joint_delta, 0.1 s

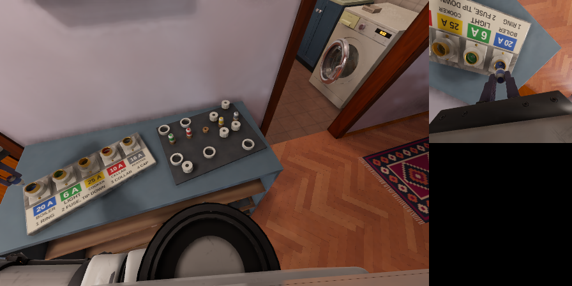R joints -96 96 93 59 84 91 153, 507 600 937, -1 -1 -100, -89 45 1, 20. Torso joints 636. Base. Camera 244 -5 1418, 60 -4 -80, -6 -100 0

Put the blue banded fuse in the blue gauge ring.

R500495503501503495499492
